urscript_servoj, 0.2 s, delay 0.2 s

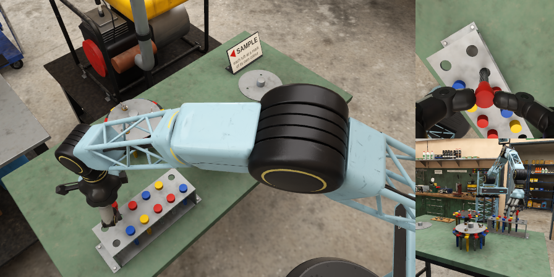R joints -17 54 -16 72 16 55 56, 883 110 196, 1 0 -100, 53 -85 0, 20, tips 0 -23 157, 30 102 173, 0 20 159, -30 101 173. Torso joints 649. Base. Camera 499 382 1036, 21 -56 -80, -94 -35 0
servoj([-0.2889, 0.9484, -0.2788, 1.2538, 0.2754, 0.9676, 0.9837])
rq_move(222)
set_thumb([0.000, -0.023, 0.157])
set_index([0.030, 0.102, 0.173])
set_middle([0.000, 0.020, 0.159])
set_ring([-0.030, 0.101, 0.173])
set_torso([0.649])
set_base([0.000, 0.000, 0.0000])

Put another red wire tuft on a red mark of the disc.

servoj([-0.2482, 0.8286, -0.2775, 1.2945, 0.2430, 1.0483, 0.8901])
rq_move(246)
set_thumb([0.000, -0.016, 0.154])
set_index([0.030, 0.097, 0.175])
set_middle([0.000, 0.008, 0.154])
set_ring([-0.030, 0.095, 0.176])
set_base([0.000, 0.000, 0.0003])
